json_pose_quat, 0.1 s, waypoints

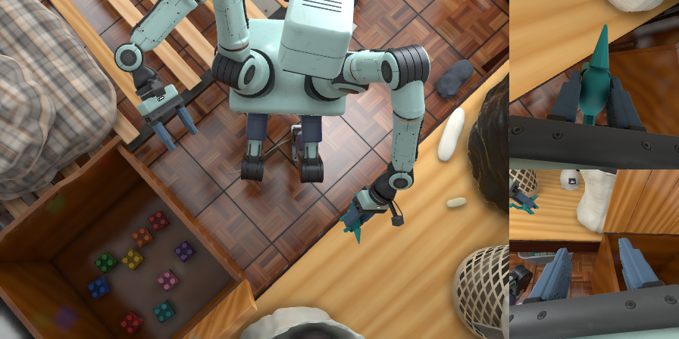R 193 -285 912, 75 54 -39, 66 -69 31, 60. L 365 194 659, 52 -38 -77, 8 -87 49, 34. Camera 463 -113 2103, -16 1 -99, -4 100 1
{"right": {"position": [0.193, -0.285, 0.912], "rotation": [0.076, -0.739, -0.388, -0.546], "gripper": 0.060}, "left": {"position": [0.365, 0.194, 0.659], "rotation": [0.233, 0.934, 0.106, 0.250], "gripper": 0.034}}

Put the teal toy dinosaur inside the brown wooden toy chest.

{"right": {"position": [0.222, -0.261, 0.896], "rotation": [0.032, -0.717, -0.454, -0.528]}, "left": {"position": [0.381, 0.125, 0.688], "rotation": [0.295, 0.898, 0.195, 0.263], "gripper": 0.024}}
